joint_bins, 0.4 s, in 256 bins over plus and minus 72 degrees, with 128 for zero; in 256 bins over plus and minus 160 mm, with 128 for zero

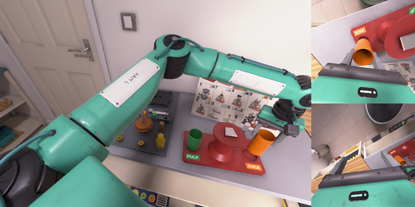R joints 7 117 24 121 -50 100 -141, 361 -389 380, 0 0 -100, 0 100 0, 110. L joints 103 2 -106 75 107 -79 65, 611 -88 135, 0 0 -100, 8 100 0, 55. Torso joints 545. Base. Head 36 40. Camera 124 48 566, 62 45 -64, 59 -81 0

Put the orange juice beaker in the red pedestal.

128 128 128 128 128 128 128 255 125 128 125 128 126 132 128 107 128 128 128 128 128 128
